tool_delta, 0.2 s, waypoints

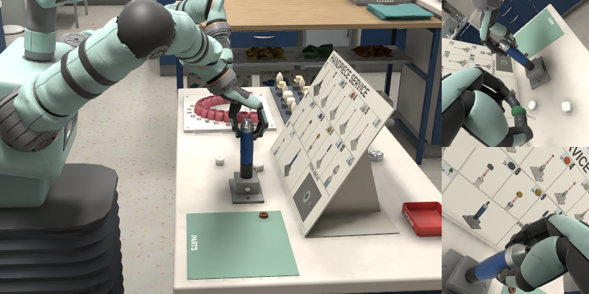R 55 500 1204, -1 100 1, 99 1 -13, 23, tips 11 22 104, 20 57 105, 5 57 105. L 2 458 1412, 0 100 0, -40 0 92, 4, tips 15 -27 90, 16 -48 92, 5 -38 54. Base. Camera 642, 0 40 91, 100 0 0

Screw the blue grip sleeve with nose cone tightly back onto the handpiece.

R500500500499500557485t503513497i499493498m500494498 L500500500500500500496t500497499i500504498m500500500 B500500500
